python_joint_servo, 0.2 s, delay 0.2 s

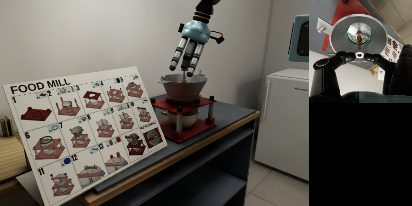R joints 44 27 28 141 -30 2 -97, 513 -100 261, 26 11 -96, -29 96 3, 20, tips 0 -25 158, 30 119 162, 0 18 160, -30 121 160. Torso joints 687. Base. Camera 175 722 393, 47 -83 -29, -87 -50 0
arm.servo_j([0.770, 0.478, 0.485, 2.467, -0.518, 0.035, -1.701])
arm.gripper.move(0.020)
arm.move_thumb(0.000, -0.025, 0.158)
arm.move_index(0.030, 0.119, 0.162)
arm.move_middle(0.000, 0.018, 0.160)
arm.move_ring(-0.030, 0.121, 0.160)
torso.move(0.687)
base.move(0.000, 0.000, 0.000)

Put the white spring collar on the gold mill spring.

arm.servo_j([0.723, 0.496, 0.433, 2.466, -0.523, 0.005, -1.697])
arm.gripper.move(0.005)
arm.move_thumb(0.000, -0.023, 0.157)
arm.move_middle(0.000, 0.014, 0.158)
arm.move_ring(-0.030, 0.122, 0.160)
